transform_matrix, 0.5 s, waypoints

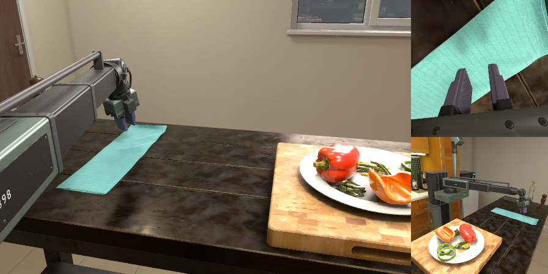R 864 184 68, 25 -1 -97, 89 -39 24, 26. Base. Camera -111 -317 453, 90 22 -38, 24 -97 -1
matrix: 0.378 0.890 0.255 0.864 0.922 -0.388 -0.009 0.184 0.091 0.238 -0.967 0.068; gripper: 0.026
base: 0.000 0.000 0.000

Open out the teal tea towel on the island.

matrix: 0.830 0.545 0.120 0.723 0.553 -0.832 -0.047 0.205 0.074 0.105 -0.992 0.063
